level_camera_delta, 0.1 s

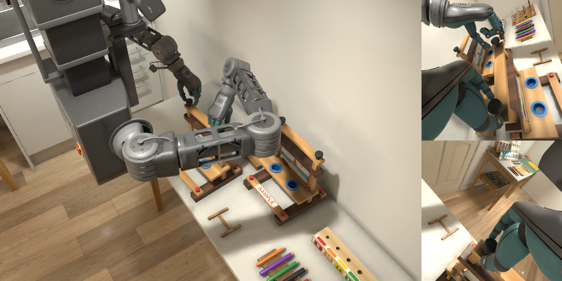R 5 1052 1024, 0 100 0, -63 0 -78, 20, tips 15 23 125, 15 71 126, 6 43 74, -10 41 66. L -116 1052 1183, 0 100 0, -85 0 53, 20, tips 15 -22 124, 15 -71 126, 7 -43 74, -10 -40 66. Base. Camera 1366, -2 73 68, 100 3 0

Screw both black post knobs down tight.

R501500500500499500499i500499500m500500500r500500500 L500500500500500500501t500500500i500501500m500500499r500500500 B500500500
